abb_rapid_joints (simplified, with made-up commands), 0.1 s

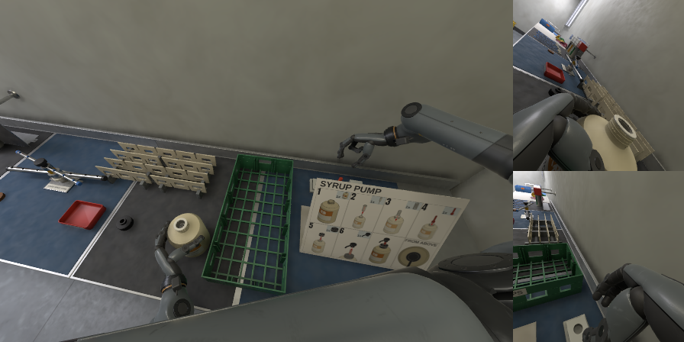R joints 17 85 -31 87 129 -53 -33, 511 -424 1031, -19 38 -91, 90 44 0, 42, tips 16 18 124, 26 76 125, 6 76 125, -13 40 67. L joints -42 23 -24 104 -119 -35 -142, 375 187 951, 87 -45 -22, -46 -89 -1, 96, tips 18 21 118, 28 -99 125, 6 -104 125, -18 -102 121. Torso joints 813. Base. Head -10 53. Camera 123 -13 1559, 59 -11 -80, -17 -98 0
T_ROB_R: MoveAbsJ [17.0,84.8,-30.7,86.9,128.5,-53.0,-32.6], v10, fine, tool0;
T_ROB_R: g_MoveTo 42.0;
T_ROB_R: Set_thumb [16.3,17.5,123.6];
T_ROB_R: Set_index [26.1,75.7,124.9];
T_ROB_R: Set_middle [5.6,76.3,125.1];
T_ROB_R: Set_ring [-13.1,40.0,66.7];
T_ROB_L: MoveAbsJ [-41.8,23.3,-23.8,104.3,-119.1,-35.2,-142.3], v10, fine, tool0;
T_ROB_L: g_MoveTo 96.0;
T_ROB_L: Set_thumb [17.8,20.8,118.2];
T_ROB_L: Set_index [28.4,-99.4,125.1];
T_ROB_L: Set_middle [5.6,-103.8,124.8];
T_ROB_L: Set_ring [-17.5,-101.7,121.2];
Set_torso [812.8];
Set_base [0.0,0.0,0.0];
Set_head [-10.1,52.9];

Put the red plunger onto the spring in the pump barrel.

T_ROB_R: MoveAbsJ [18.5,77.2,-31.8,76.0,125.4,-55.4,-37.8], v500, fine, tool0;
T_ROB_R: g_MoveTo 42.4;
T_ROB_R: Set_thumb [16.4,17.6,123.6];
T_ROB_R: Set_index [26.1,75.8,124.9];
T_ROB_R: Set_middle [5.6,76.4,125.0];
T_ROB_R: Set_ring [-13.1,40.0,66.8];
T_ROB_L: MoveAbsJ [-41.6,23.2,-23.9,104.0,-119.3,-35.4,-142.2], v20, fine, tool0;
T_ROB_L: g_MoveTo 90.9;
T_ROB_L: Set_thumb [15.6,12.4,120.2];
T_ROB_L: Set_index [29.4,-91.0,126.3];
T_ROB_L: Set_middle [5.6,-92.8,125.3];
T_ROB_L: Set_ring [-18.5,-96.6,122.0];
Set_base [-0.1,0.0,0.0];
Set_head [-9.9,52.9];
